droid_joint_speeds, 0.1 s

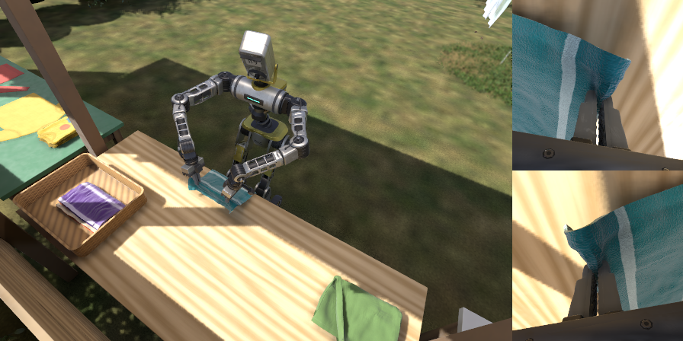R joints 87 20 -95 70 93 -68 -40, 559 -48 901, 12 24 -96, -99 3 -11, 4. L joints 93 30 -106 72 103 -64 -53, 564 143 901, 11 -21 -97, 99 -3 12, 5. Torso joints 405. Base. Camera 1137 570 1936, -59 -30 -75, -51 86 6

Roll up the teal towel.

[0.44, 0.03, -0.34, 0.14, 0.30, 0.10, 0.08, 0.96, 0.22, 0.10, 0.07, 0.16, 0.00, -0.10, 0.08, 0.95, -0.050, 0.000, 0.000, 0.00]
